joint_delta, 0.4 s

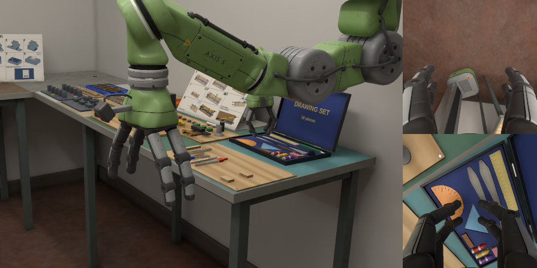R joints 31 0 41 57 132 119 -104, 455 -464 51, -3 -14 -99, -85 -51 10, 30, tips 19 -23 147, 18 23 147, -18 23 147, -18 -22 147. L joints 54 -18 87 46 113 155 -143, 320 531 217, 0 0 -100, 92 -38 0, 126, tips 18 74 147, 18 -74 147, -18 -74 147, -18 74 147. Torso joints 776. Base. Camera -54 1159 495, 40 -88 -26, -91 -42 3

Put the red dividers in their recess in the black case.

R479493504508492525547500t500501500i500500500m500499500r500500500 B500500500
